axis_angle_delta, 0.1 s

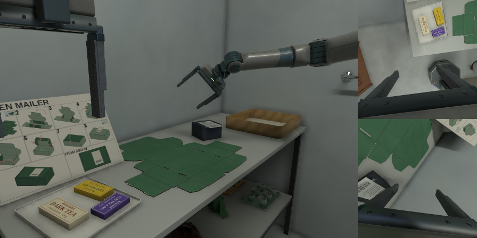R 868 -312 994, 80 10 -60, 50 46 74, 128. L 515 444 1080, 0 0 -100, 0 -100 0, 128. Base. Camera 160 586 1161, 63 -74 -24, -76 -65 1

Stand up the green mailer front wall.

right position: -2.5 -2.6 -3.6; rotation: 0.36 0.69 -0.63 17.4
left position: 0.0 0.0 0.0
base: 0.0 0.0 0.0
